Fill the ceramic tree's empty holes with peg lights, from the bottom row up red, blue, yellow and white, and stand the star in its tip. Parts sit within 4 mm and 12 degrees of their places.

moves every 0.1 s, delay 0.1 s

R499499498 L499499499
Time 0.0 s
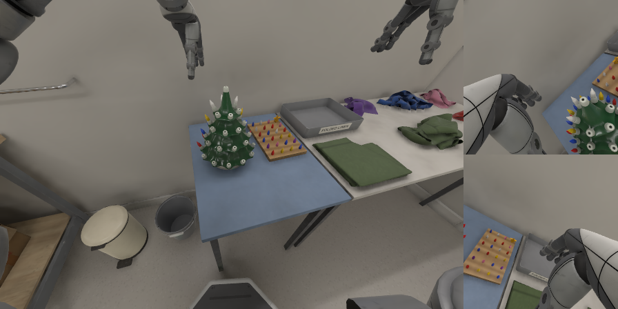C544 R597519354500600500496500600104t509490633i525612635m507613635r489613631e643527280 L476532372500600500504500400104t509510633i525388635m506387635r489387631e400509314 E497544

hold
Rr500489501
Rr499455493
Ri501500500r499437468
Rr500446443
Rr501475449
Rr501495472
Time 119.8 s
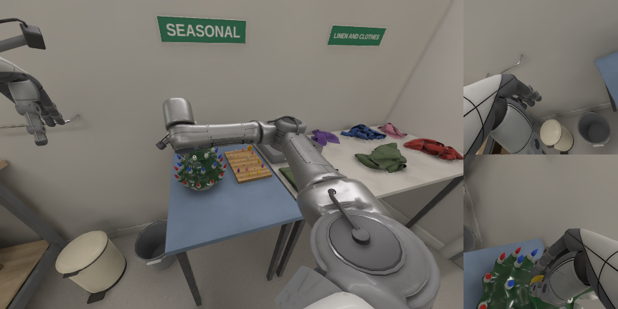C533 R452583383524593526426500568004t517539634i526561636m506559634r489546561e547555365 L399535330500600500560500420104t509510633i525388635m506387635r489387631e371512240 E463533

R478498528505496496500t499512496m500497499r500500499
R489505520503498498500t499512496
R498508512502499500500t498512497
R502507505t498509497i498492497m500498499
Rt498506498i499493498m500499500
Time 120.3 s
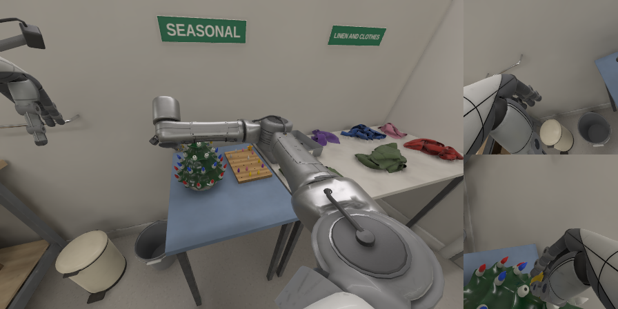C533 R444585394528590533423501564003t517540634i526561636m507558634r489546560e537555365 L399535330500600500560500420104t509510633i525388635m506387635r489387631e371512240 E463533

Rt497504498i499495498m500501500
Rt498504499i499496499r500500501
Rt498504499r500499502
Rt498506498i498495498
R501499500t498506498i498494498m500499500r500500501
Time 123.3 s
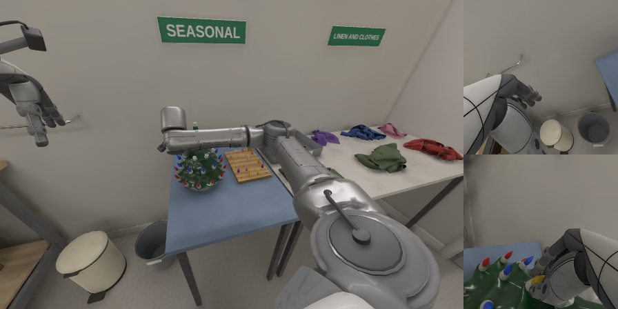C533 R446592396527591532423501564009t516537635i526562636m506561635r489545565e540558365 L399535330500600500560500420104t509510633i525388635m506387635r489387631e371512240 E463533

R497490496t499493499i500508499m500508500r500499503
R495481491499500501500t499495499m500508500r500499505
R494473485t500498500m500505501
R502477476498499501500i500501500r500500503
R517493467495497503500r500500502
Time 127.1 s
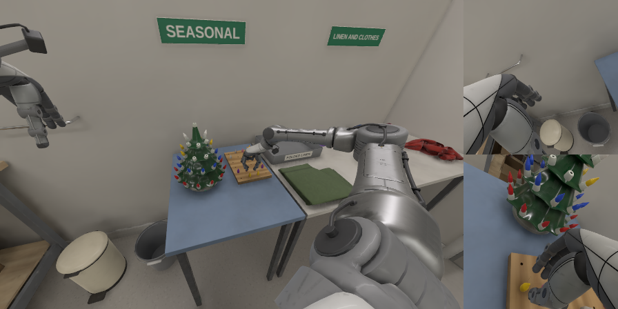C533 R527627412500600500403500523023t515531635i526570635m506570636r489544571e604553342 L399536330500600500560500420104t509510633i525388635m506387635r489387631e370513240 E463533

R500516498t501506500i500495500m500495500
R500519499t501506500m500495500
R500516499t501506500i500495500m500494500
R500511498t501505500i500495500m500495500
R500505498t500502499i500499499m500499499
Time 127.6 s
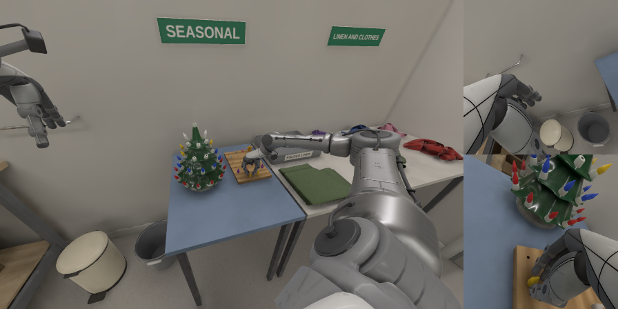C533 R527636412500600500403500523012t516537635i526565635m506564636r489544571e603558343 L399536330500600500560500420104t509510633i525388635m506387635r489387631e370513240 E463533

R500501499500500500500t501508498i499496499m500496498r500500499
Rt501512496i499495498m500495497r500500497
Rt500507498i499496499m500497499
Rt500506498i499495499r500500497
R500497498t500507497i499494498m500498499r500500497
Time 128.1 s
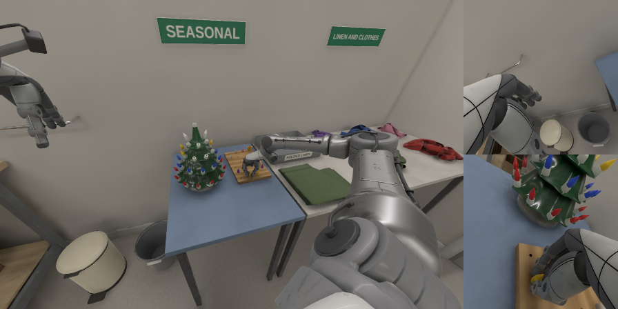C533 R527638412500600500403500523004t517541634i526563635m506560634r489544569e603559343 L399536330500600500560500420104t509510633i525388635m506387635r489387631e370513240 E463533

R500492498t500510497m500497499r500500497
R500485499t500509497i498493498r500500497
R498472498t500509497r500501497e500485500 Le502501502
R495461494t500509497r500501497
R486458486501498500500t500510497m500497499r500501497
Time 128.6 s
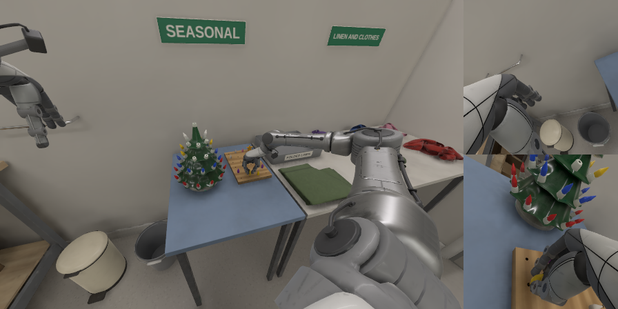C533 R526631412500600500403500523004t517541634i526563636m506559634r489544564e603554343 L399536330500600500560500420104t509510633i525388635m506387635r489387631e370512239 E463533

R476462477502496500500t500510497
R470469471503495500500t500510497r500501498
R466474468504495501500t500511496i499492497
R465476467505494501500t500511496m500496498r500502499
R465475467506494500500t500512496i499491497
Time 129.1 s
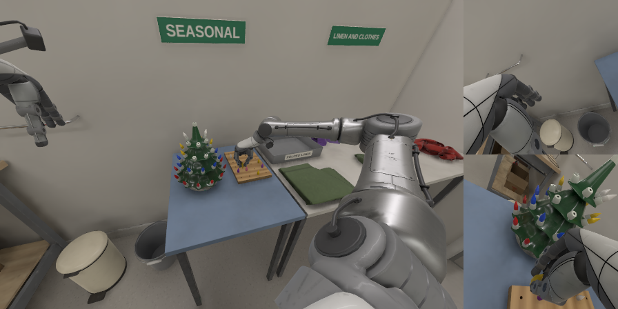C533 R513612400500600505401499516004t517542634i526563636m507559634r489546561e605545341 L399535330500600500560500420104t509510633i525388635m506387635r489387631e370512240 E463533

R465474467506494500500t500512496
R464474468507494501500t500510497i498493498m500497499
R462475471508494501500t499508498m500498499
R460475475509494500500t499507498i498494498
R458474479510494500500t499506498i499495498m500499499e472512521
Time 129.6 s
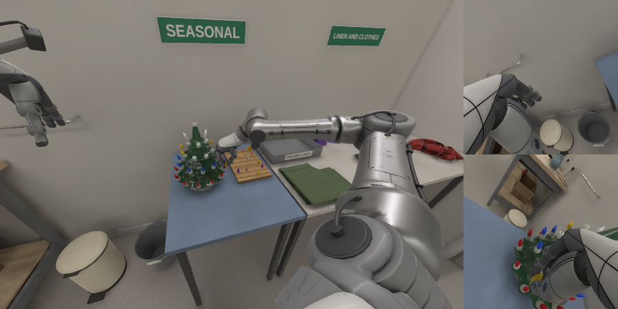C533 R493598384499598519400498505003t517541634i526563636m507559634r489547560e601545344 L399535330500600500560500420104t509510633i525388635m506387635r489387631e370512240 E463533

R457474484510494500500t499505498
R456476495510494499500t499504499i499496499m500500501r500499501
R455479505510495499500t499505498i499495498m500499500r500499502
R460486512509496500500t500509497i499493498m500498499
R467493516507497500500t500509497m500497499r499500500
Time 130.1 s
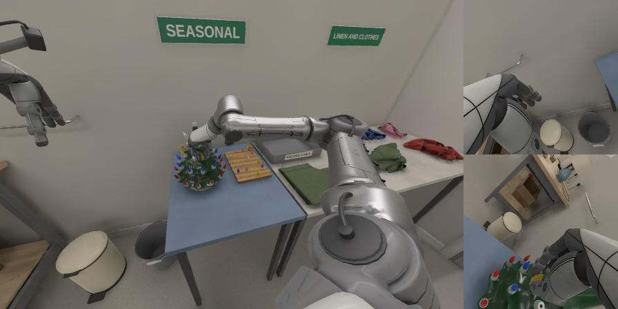C533 R469585381498593536400500494004t517541634i526563636m507559635r489546561e582551357 L399535330500600500560500420104t509510633i525388635m506387635r489387631e370512240 E463533

R480501513504498500500t500510497i498493498m500497499r500500499
R493507508502499500500t500511496
R500506504t499509498i498494498m500498499r500501499
R501502501501500501500t499506498i499495498m500499499
R500500499t499505498
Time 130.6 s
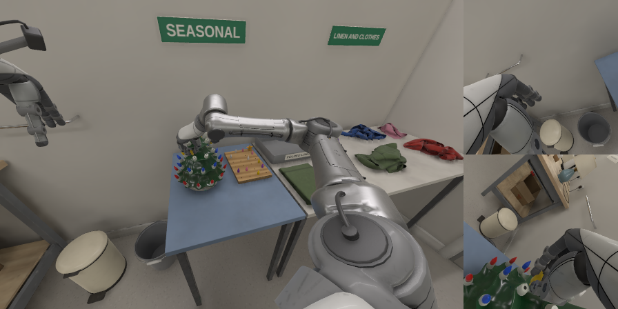C533 R460585387497590543400501491003t517541634i526563636m507559634r489546561e572555360 L399535330500600500560500420104t509510633i525388635m506387635r489387631e371512240 E463533

Rt499504499i499496499m499500500r500499501
Rt499504499r500499502
Rt499508498i499494498m500499499
R500500499t499508498r501500500
R501503500499500499500t499506498m500499500r500500499
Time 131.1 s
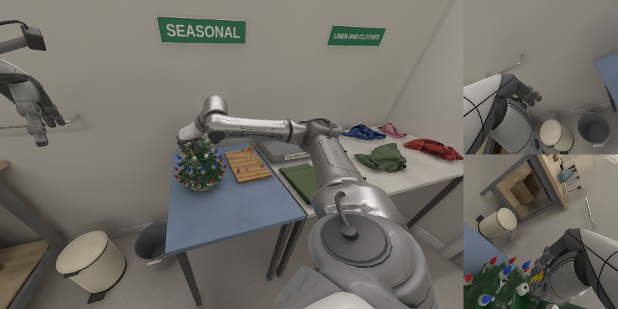C533 R460586387496590543400500491004t517541634i526563636m506559634r489546562e572556360 L399535330500600500560500420104t509510633i525388635m506387635r489387631e371512240 E463533

R501506501t499505498i499495498m500499500
R500507501499500500500t499505499i499496499r500500501
R500506501t499505499
R500505502t499506499
R500503501t499504499r500499501
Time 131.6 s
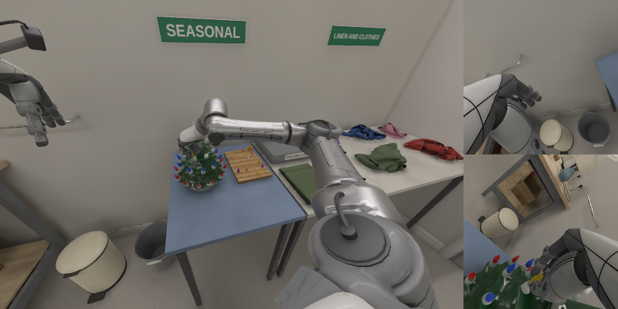C533 R460589388497591541400501491004t517541635i527563636m506559634r489546562e572557360 L399535330500600500560500420104t509510633i525388635m506387635r489387631e371512240 E463533

Rt499503499i499497499m500501500r500499501
Rt499503499r500499502
Rt499503499
Rt499502499i499498499r500499502
R500501499t500502499r500499503
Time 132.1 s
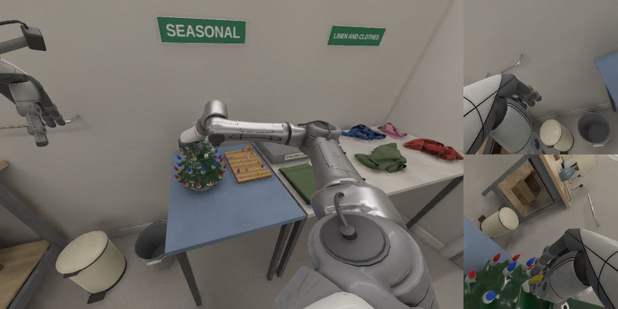C533 R460590389497591542400501491005t517540635i526563636m506560634r489545564e572557360 L399535330500600500560500420104t509510633i525388635m506387635r489387631e370512240 E463533

R500503500t500502499
R500503501t500501500i500499500r500500501
R500502500t500500501i501500500r500501498
R500501499i500501500m500501500
Rt500499500
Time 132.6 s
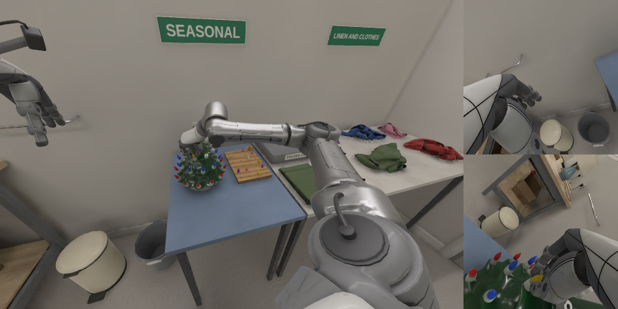C533 R460592390497591542400501491006t517539635i527563636m506560634r489544566e572558360 L399535330500600500560500420104t509510633i525388635m506387635r489387631e370512240 E463533

Ri500501500m500502500
Rt500498499i500502500m500502500
R500496497t499495499i500505500m500506500
R500490495t499493500i499507500m500508501r500499503
R501482490t499494500i499504500r500499505
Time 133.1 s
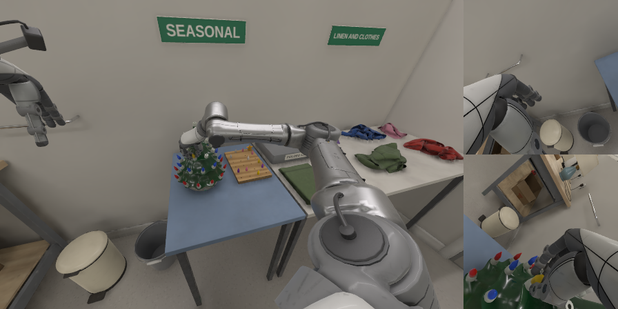C533 R460592390497591541400501491012t516537634i526566636m506563634r489545565e572558360 L399535330500600500560500420104t509510633i525388635m506387635r489387631e371512240 E463533

R503474485499500499500r500499505
R513478482497498499500
R529494482494496498500m500501500r500500502
R541509485491495497500
R546517492490494497500
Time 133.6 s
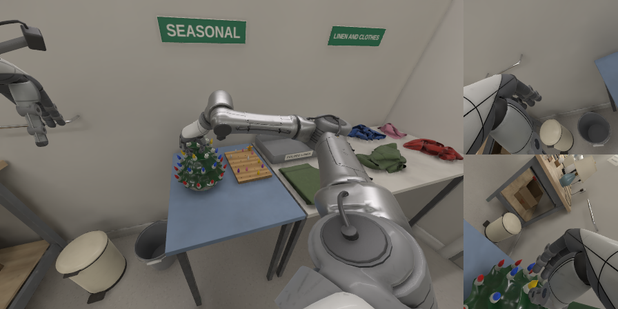C533 R467583382497593537401502488023t515531634i525570636m506570635r489544570e579551358 L399535330500600500560500420104t509510633i525388635m506387635r489387631e371512240 E463533

R546521501490493497500
R544522510490493497500e524489485
R541523517490493497500
R540523520491493497500
R539522522492493497500
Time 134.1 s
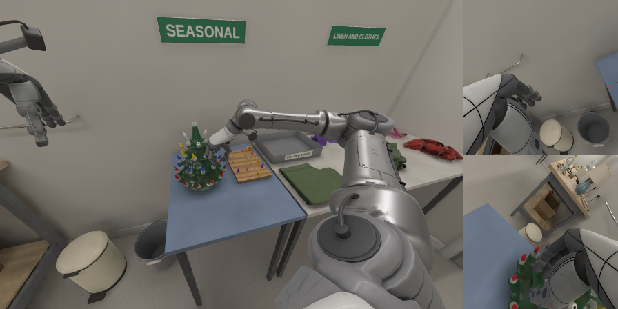C533 R490595384498598520403503474023t515531634i525570636m506570635r489544571e595546349 L399535330500600500560500420104t509510633i525388635m506387635r489387631e370512240 E463533

R539521524493493498500
R539521524494493498500
R538520525495493498500
R538519526496494498500
R538520526496494498500
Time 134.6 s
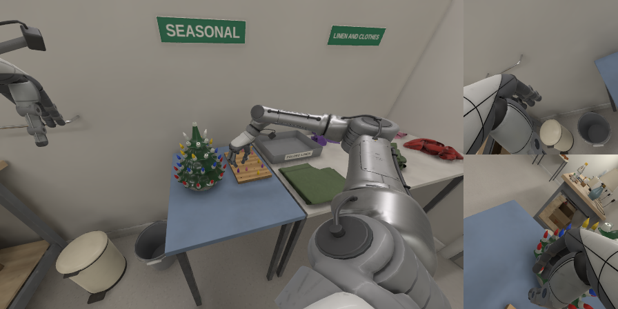C533 R512607397499600507408501461023t515531634i525570636m506570635r489544571e598550347 L399535330500600500560500420104t509510633i525388635m506387635r489387631e370512240 E463533

R537520526497493498500
R537519527498494498500e485515510
R534520525499495498500e481515512
R529521521499495499500e481517510
R520520515500496499500
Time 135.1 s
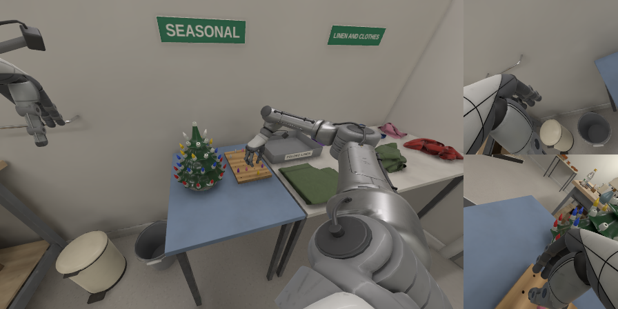C533 R532619412499600500413499451023t515531634i525570636m506570635r489544571e592557351 L399535330500600500560500420104t509510633i525388635m506387635r489387631e370512239 E463533

R510516507
R503510501
R501503499
hold
hold
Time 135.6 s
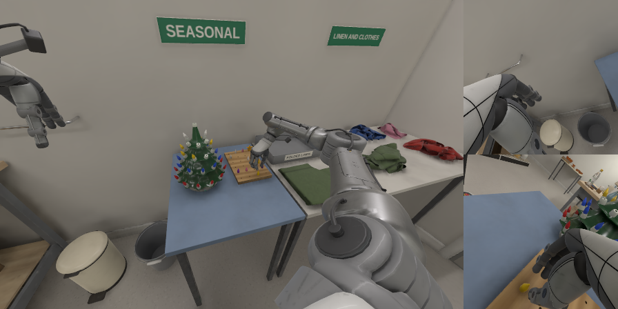C533 R538627416499600500415499448023t515531634i525570636m506570635r489544571e588563353 L399536330500600500560500420104t509510633i525388635m506387635r489387631e370512239 E463533

R500499499
R500502499
R500507499
R500512499t501504500i500496500m500497500
R500517498t501506500i500494500m500495500
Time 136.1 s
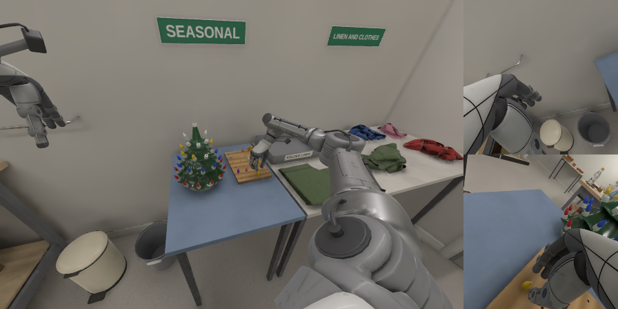C533 R538630416500600500415500448023t515531634i525570636m506570635r489544571e588564353 L399536330500600500560500420104t509510633i525388635m506387635r489387631e370512239 E463533

R500518498i500494500
R500514499t501505500i500494500m500495500
R500509498t501504500m500495500
R500503498t500502499i500498499m500499499
Rt500506498i499496498m500498499r500500498
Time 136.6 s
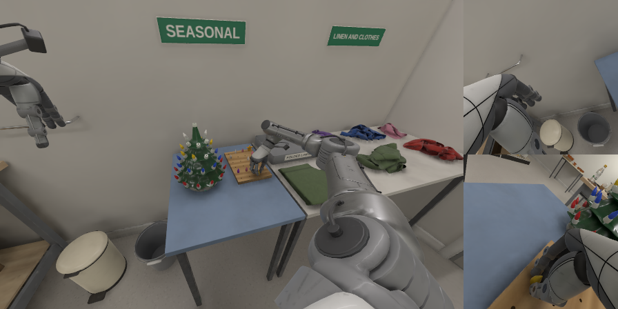C533 R538638416500600500415500448008t516538635i526563636m506562635r489544571e586569353 L399536330500600500560500420104t509510633i525388635m506387635r489387631e370512239 E463533

Rt501508497i499495498m500498498r500500497
Rt500508497r500500497
Rt500508498i499494498m500498499r500500497
R500495498t500506498r500500497
R500489498t500506498r500500497
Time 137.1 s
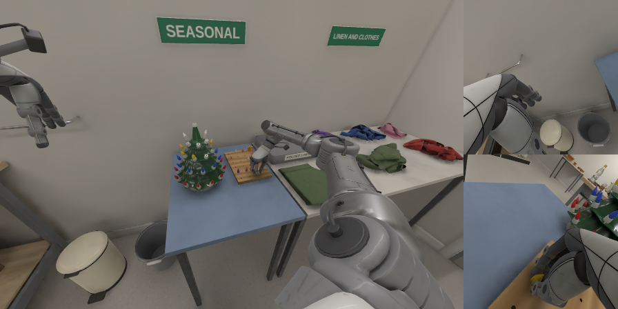C533 R538637416500600500415500448005t517540634i526563636m506560633r489544567e587568353 L399536330500600500560500420104t509510633i525388635m506387635r489387631e370512239 E463533

R499478498t500507498i498493498r500500497
R497464497500499500500t500507498r500501497
R491458492501498500500e504480500
R480459485502497502500t500507498m500499500r500501497e506479499
R470464479502495503500t500509497i499492497m500498499r500501498
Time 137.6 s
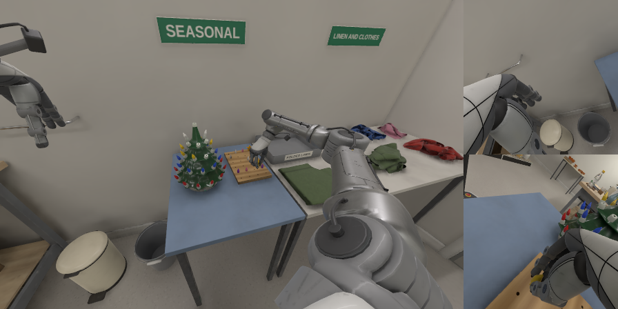C533 R535621414500600501416500446005t517540634i525563636m506560633r489545563e589561352 L399536330500600500560500420104t509510633i525388635m506387635r489387631e370512239 E463533

R464468476503494504500t500511497i499491497r500501498
R462471475504494505500t500513496i498490497m500497499r500501499
R462473475505494506500t501514495i498490496m500497499
R461472476505494507500t500513495
R460471477506493507500t500514495i498488496m500497499r500501500
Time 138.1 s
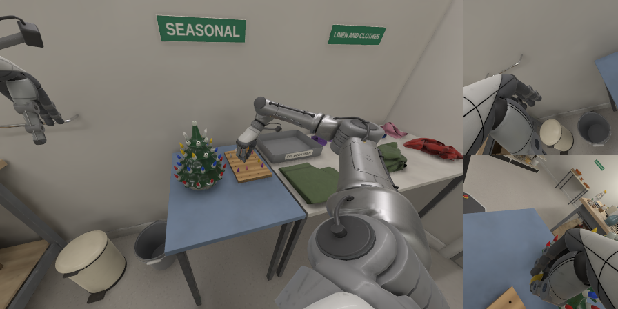C533 R515604402491599509422499437003t517542633i526563636m507558633r489546560e593552350 L399534330500600500560500420104t509510633i525388635m506387635r489387631e370512240 E463533

R460471479507493508500t500513496e493495504
R460471480507493508500t500513496i497487496e491494505
R459471483508493508500t500513495e486498508
R458472486508494508500t500512495i497489496
R459476491508494507500t500510497i497491497m500499500
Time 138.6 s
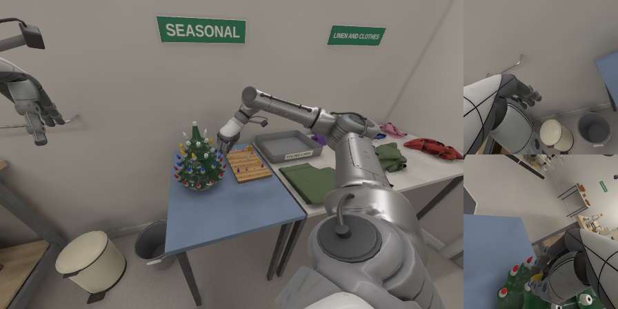C533 R492588393476595521432499427002t517542634i527563636m507557633r489547560e589549352 L399534330500600500560500420104t509510633i525388635m506387635r489387631e370511240 E463533

R460484496507495506500t500509497m500500501
R469494500505497505500t500510497i497489496
R482503502t500509497i498491497
R492507502t499506498i499492497m500502500
Rt499503499i499494498m500503501r500499500
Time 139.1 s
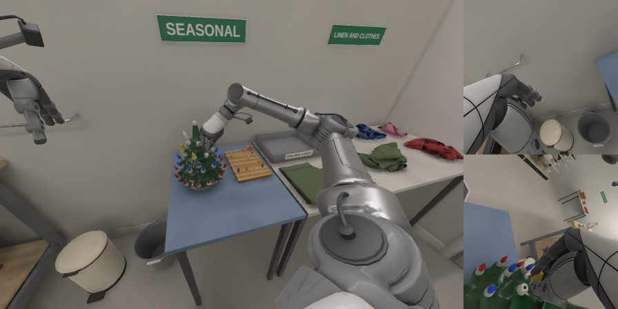C533 R476584393468591527436500423003t517541634i526563636m507557634r489547560e580552357 L399534330500600500560500420104t509510633i525388635m506387635r489387631e371511240 E463533

Rt499502499r500499501
Rt499504499i498492497r500499502
Rt499507498m500499499r500500501
R500500499t500509498m500498499e498498501 Le498497501
R499503500t500511497i498493498r500500499e498499502
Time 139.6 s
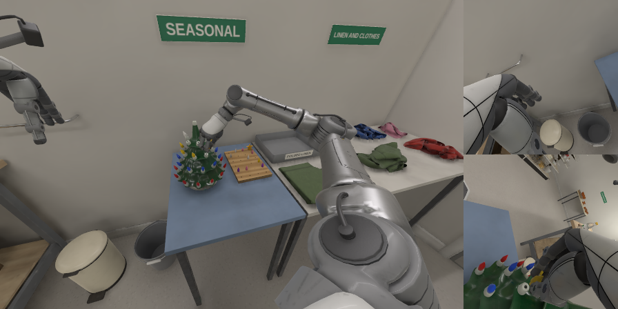C533 R476585393467590527436500423005t517539634i526561635m507559634r489546562e579553358 L399534330500600500560500420104t509510633i525388635m506387635r489387631e371512240 E463533

R498506500t500512496i498492497m500498499
R498507500t500510497r500501499
R498506500t499507498i499493498m500499500
R498505500t499506498
R499503500t499506498
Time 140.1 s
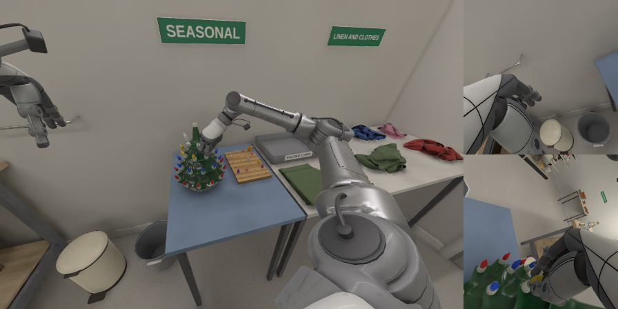C533 R475590394467590527436500423005t517540634i526562636m507559634r489547561e579556358 L399536330500600500560500420104t509510633i525388635m506387635r489387631e370512239 E463533

Rt499505499i499494498m500500499
Rt499505499m500501500r500499501
Rt499504499i499495498r500499502
Rt499504499r500498502
R499500499t500504499i498496499r500499503
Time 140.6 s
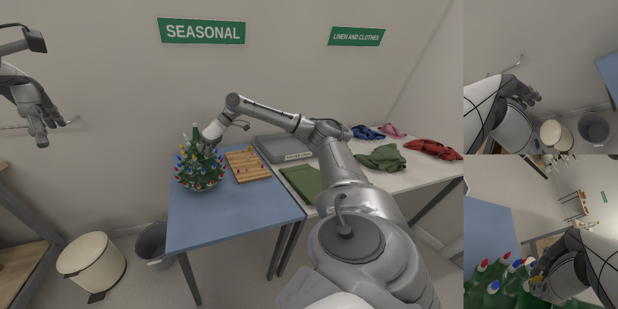C533 R474591395467590527436500423006t517539635i527561636m507560634r489546562e578556358 L399536330500600500560500420104t509510633i525388635m506387635r489387631e370512239 E463533

R498503499t500504499
R498503500t500502499i499498499r500500501
R499502500t500501500i501500500r500501498
Rt500499500
Ri501500500m500501500
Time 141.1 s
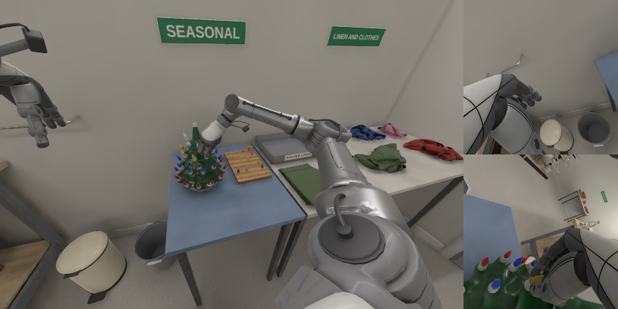C533 R474592395467590527436500423007t516538635i527563636m507560634r489546563e577557358 L399536330500600500560500420104t509510633i525388635m506387635r489387631e370512239 E463533

Rt500499500i500501499m500502500
Rt500498500m500502500
R501496497t499495500i500506500m500505500r500499501
R502491495t499493499i499508500m500508500r500498504
R506482493i499506500m500507501r500498506
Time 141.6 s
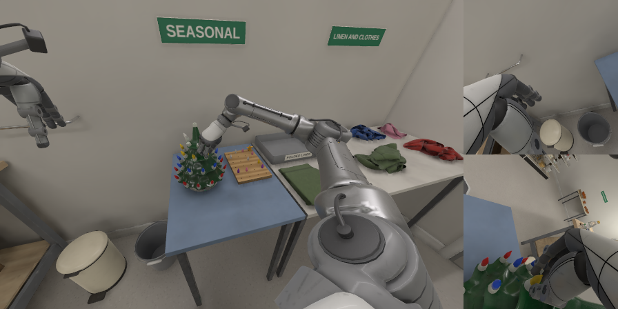C533 R474591394467590527436500423017t516533635i527568636m507566634r489545563e578556358 L399536330500600500560500420104t509510633i525388635m506387635r489387631e370512239 E463533

R512472490500501500500t500497500r500499506
R518476491497505500500r500499505
R525491498494511500500
R528505504492515499500
R527510508491516499500r500500501e518493490
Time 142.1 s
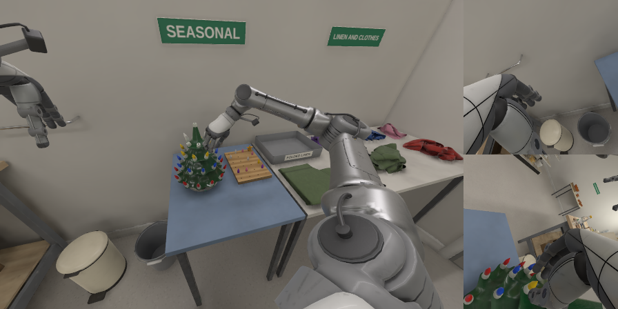C533 R484584393471592526428496431023t515530635i526570635m507570635r489543571e586551355 L399536330500600500560500420104t509510633i525388635m506387635r489387631e370512240 E463533

R525511508491516499500
R524511508492516499500
R522511509493516499500
R520512511493516499500
R519512512493516499500
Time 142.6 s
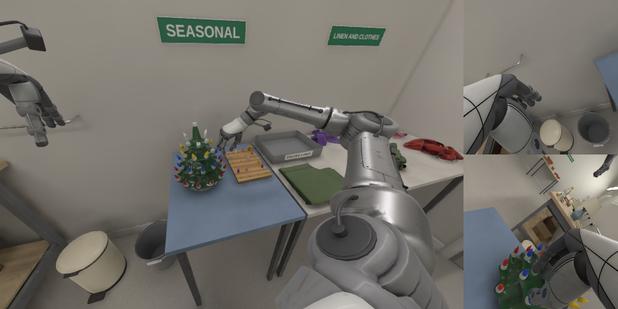C533 R497590398479596518410488458023t515530635i526570635m507570635r489543571e596547348 L399535330500600500560500420104t509510633i525388635m506387635r489387631e370512240 E463533

R519511513494516499500
R518511514494517498500
R518511514495517498500
R519512514495517498500
R519512515495517498500
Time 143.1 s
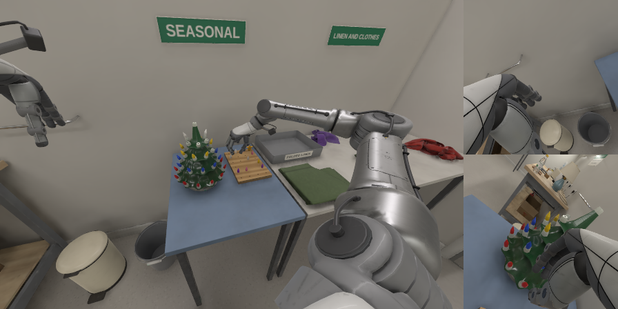C533 R508597406486598512401488490023t515530635i526570635m507570635r489543571e601545344 L399535330500600500560500420104t509510633i525388635m506387635r489387631e370512239 E463533

R519512516496517498500
R519512516497517498500
R519511517497517499500e501497499
R519512518497518499500
R519511518497518498500
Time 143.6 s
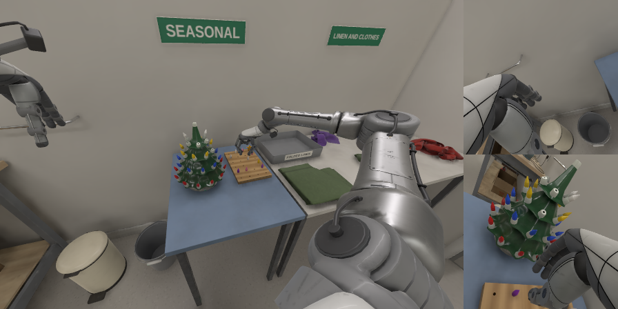C533 R519605416492599506403491524023t515530635i526570635m507570635r489543571e603544342 L399536330500600500560500420104t509510633i525388635m506387635r489387631e370512239 E463533

R519512518497517498500
R519512520498517498500
R519512520498518498500
R519512520499518498500
R519512521499518498500
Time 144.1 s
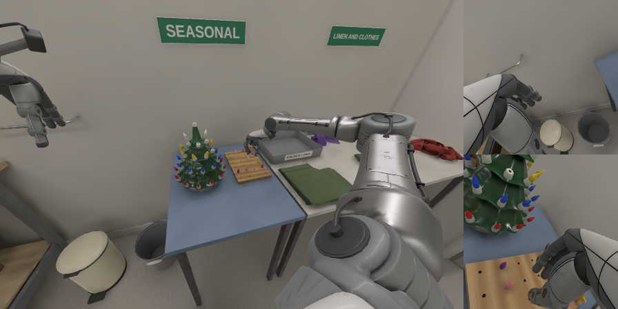C533 R530613427497600502417496556023t515530635i526570635m507570635r489543571e603545342 L399536330500600500560500420104t509510633i525388635m506387635r489387631e370512239 E463533

R519512522499518498500
R518512522500518499500
R517514521500517499500
R516517519500516499500
R513518514500512499500
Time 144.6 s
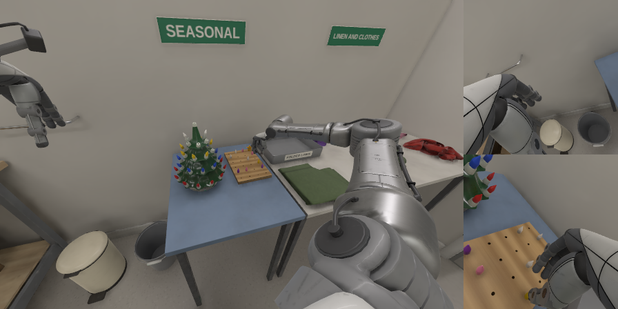C533 R541621440499600500440500580023t515530635i526570635m507570635r489543571e601550345 L399536330500600500560500420104t509510633i525388635m506387635r489387631e370512239 E463533

R507515507501506499500
R502510502501502499500
R500504499
hold
hold
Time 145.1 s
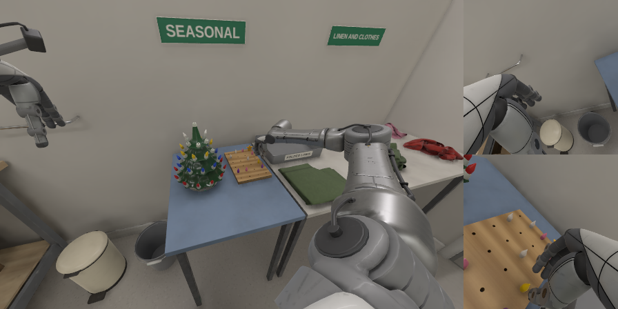C533 R544627443500600500447500585023t515530635i526570635m507570635r489543571e599555346 L399536330500600500560500420104t509510633i525388635m506387635r489387631e370512239 E463533

hold
R500504498
R500510498500501500500t501503500i500498500m500499500
R499516498t501506500i500495500m500495500
R499518499t501506500
R500516499t501506500i500495500m500495500
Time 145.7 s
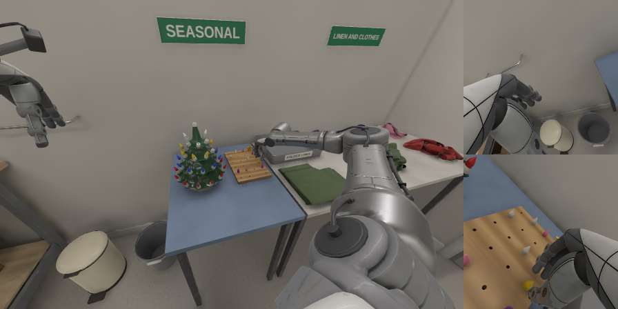C533 R544631443500600500448500585019t516533635i526568635m507568635r489543571e598557347 L399536330500600500560500420104t509510633i525388635m506387635r489387631e370512239 E463533

R500512498t501505500i500495500m500495500
R500505498t500502499i500499500m500499500
Rt501507498i499496499m500497499r500500499
R500499498t501513495i498494497m500495497r500500497
Rt501508497i499495498m500497498
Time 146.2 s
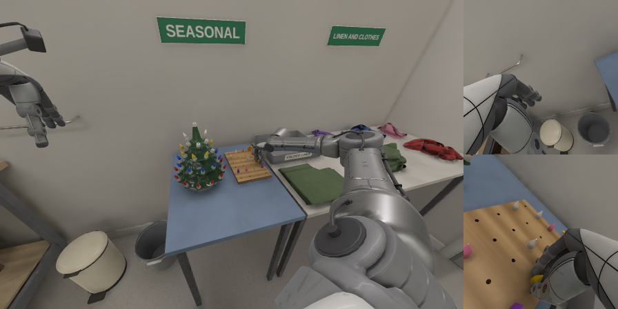C533 R544637443500600500448500585007t517540634i526564636m507562635r489543571e598560347 L399536330500600500560500420104t509510633i525388635m506387635r489387631e370512239 E463533

Rt500507498i499494498m500498499r500500497
R500497499t500508498i499493498r500500497
R500492499t500509498i499492498m500498500r500500497
R499484498t500509497r500500497
R498470497t500509497m500497499r500501497e501485500
